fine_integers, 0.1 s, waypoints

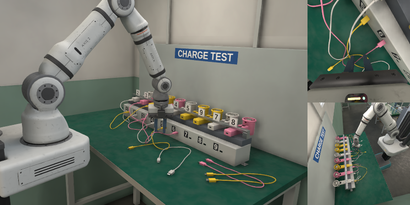R 553 -80 69, 10 9 -99, 72 -70 1, 26. Base. Camera -308 -822 472, 72 66 -23, 68 -73 2
55344,-8006,6884,-28486,-12079,-1944,2585,0,0,0

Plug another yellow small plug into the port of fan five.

53226,-7604,7143,-26297,-16100,-1635,2585,8,0,0
